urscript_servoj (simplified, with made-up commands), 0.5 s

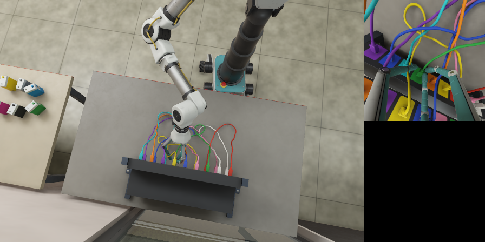R joints 22 44 -39 99 21 -64 -43, 666 -360 82, 58 -9 -81, 13 99 -1, 19, tips 0 -29 199, 8 4 200, -8 6 200. Torso joints 543. Base. Camera 713 -331 1218, -20 -1 -98, -3 100 0
servoj([0.3867, 0.7690, -0.6732, 1.7253, 0.3728, -1.1182, -0.7516])
rq_move(228)
set_thumb([0.000, -0.029, 0.199])
set_index([0.008, 0.004, 0.200])
set_middle([-0.008, 0.006, 0.200])
set_torso([0.543])
set_base([0.000, 0.000, 0.0000])

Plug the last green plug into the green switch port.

servoj([0.3411, 0.8273, -0.6445, 1.8663, 0.3812, -1.1882, -0.7097])
rq_move(231)
set_thumb([0.000, -0.030, 0.199])
set_middle([-0.006, 0.000, 0.199])
set_base([0.000, 0.000, 0.0006])
